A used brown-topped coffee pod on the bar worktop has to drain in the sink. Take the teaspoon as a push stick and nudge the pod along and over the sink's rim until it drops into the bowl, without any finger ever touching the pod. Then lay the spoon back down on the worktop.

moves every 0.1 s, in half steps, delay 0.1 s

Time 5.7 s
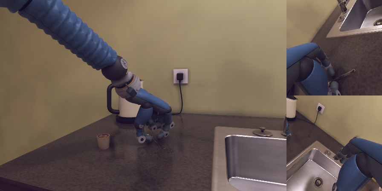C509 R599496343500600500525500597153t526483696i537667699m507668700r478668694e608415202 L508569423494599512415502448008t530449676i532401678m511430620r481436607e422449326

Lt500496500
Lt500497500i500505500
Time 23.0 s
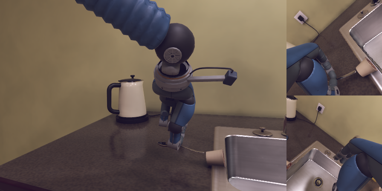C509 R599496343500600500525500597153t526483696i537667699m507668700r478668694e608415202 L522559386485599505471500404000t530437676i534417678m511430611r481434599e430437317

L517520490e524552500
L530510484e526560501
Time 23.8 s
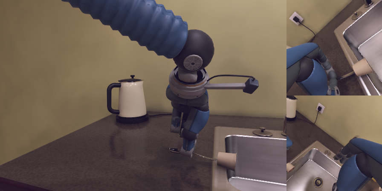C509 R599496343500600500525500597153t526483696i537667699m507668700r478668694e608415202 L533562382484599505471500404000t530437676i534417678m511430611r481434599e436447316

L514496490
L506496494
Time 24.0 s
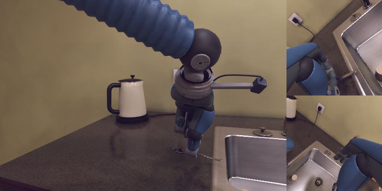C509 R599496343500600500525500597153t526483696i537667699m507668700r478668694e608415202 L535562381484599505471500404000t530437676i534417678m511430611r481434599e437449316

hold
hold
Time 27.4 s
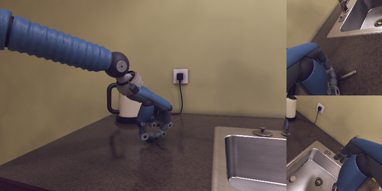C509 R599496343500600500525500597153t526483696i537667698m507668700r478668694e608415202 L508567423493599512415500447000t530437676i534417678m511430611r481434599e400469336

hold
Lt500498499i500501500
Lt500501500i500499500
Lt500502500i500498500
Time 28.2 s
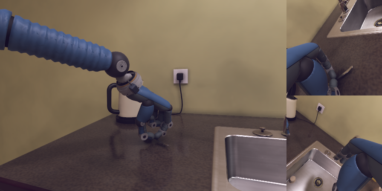C509 R599496343500600500525500597153t526483696i537667698m507668700r478668694e608415202 L509567423493599512415500447000t529444677i533409678m511430613r481435600e400469336

Li498486500m499500504
Lt500505501i499490500r500500503
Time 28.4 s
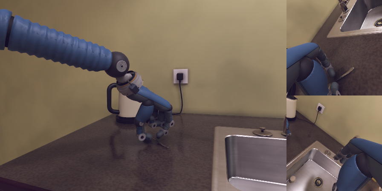C509 R599496343500600500525500597153t526483696i537667698m507668700r478668694e608415202 L509567423493599512415500447016t529456677i532399678m511430615r481436604e400469336

Lm500500503
L496490495t500499499m500500503
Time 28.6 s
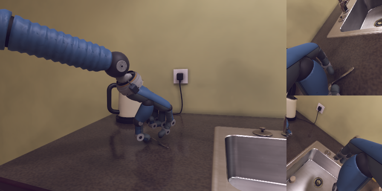C509 R599496343500600500525500597153t526483696i537667698m507668700r478668694e608415202 L509567423493599512415500447022t529459677i531393678m510430617r481436606e400469336

L496480495
L497462498
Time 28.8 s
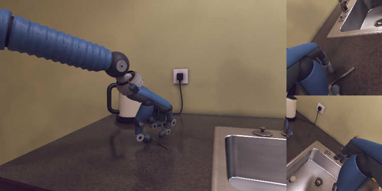C509 R599496343500600500525500597153t526483696i537667698m507668700r478668694e608415202 L509567423493599512415500447022t529459677i531392678m511430619r481436606e400469336

L494440501
L492418509
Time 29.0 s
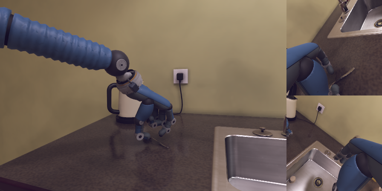C509 R599496343500600500525500597153t526483696i537667698m507668700r478668694e608415202 L509564423493599512415500447022t529458676i531392678m511430620r481436606e400466336

L485400519
L480394525e523482494
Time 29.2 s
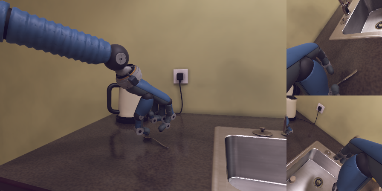C509 R599496343500600500525500597153t526483696i537667698m507668700r478668694e608415202 L508557424493599512415500447021t529458676i531392678m511430620r481436606e399462336

L479398527e529488493
L484418520e530498491
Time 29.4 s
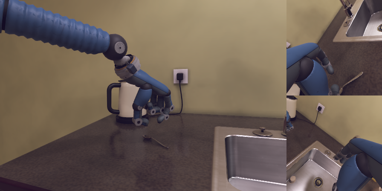C509 R599496343500600500525500597153t526483696i537667698m507668700r478668694e608415202 L507551426493599512415500447021t529458676i531392678m511430620r481436606e399460336

L488442514e533506491
L492464504
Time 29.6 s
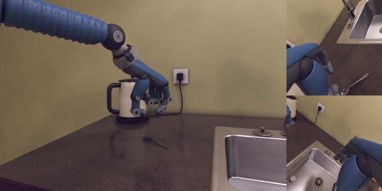C509 R599496343500600500525500597153t526483696i537667698m507668700r478668694e608415202 L506543428493599512415500447021t529458676i531392678m511430620r481436606e399458336

L494482501
hold
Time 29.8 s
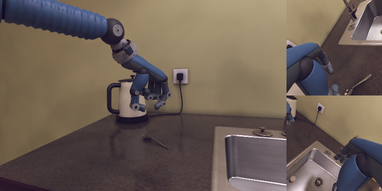C509 R599496343500600500525500597153t526483696i537667698m507668700r478668694e608415202 L505540429493599512415500447021t529458676i531392678m511430620r481436606e399457336

hold
hold
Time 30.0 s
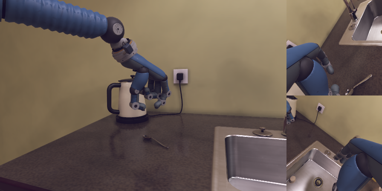C509 R599496343500600500525500597153t526483696i537667698m507668700r478668694e608415202 L505539430493599512415500447021t529458676i531392678m511430620r481436606e399457336

hold
hold
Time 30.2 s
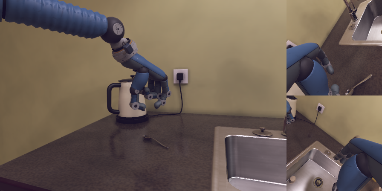C509 R599496343500600500525500597153t526483696i537667698m507668700r478668694e608415202 L505539430493599512415500447021t529458676i531392678m511430620r481436606e399457336

hold
hold
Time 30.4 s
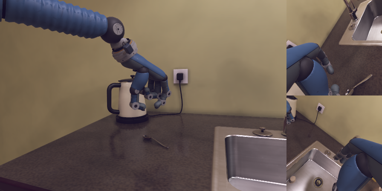C509 R599496343500600500525500597153t526483696i537667698m507668700r478668694e608415202 L505539430493599512415500447021t529458676i531392678m511430620r481436606e399457336

hold
hold
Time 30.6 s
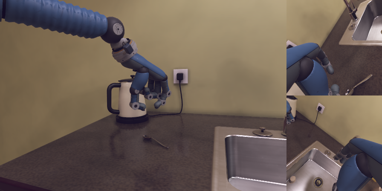C509 R599496343500600500525500597153t526483696i537667698m507668700r478668694e608415202 L505539430493599512415500447021t529458676i531392678m511430620r481436606e399457336

hold
hold
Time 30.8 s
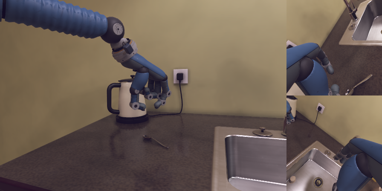C509 R599496343500600500525500597153t526483696i537667698m507668700r478668694e608415202 L505539430493599512415500447021t529458676i531392678m511430620r481436606e399457336

done
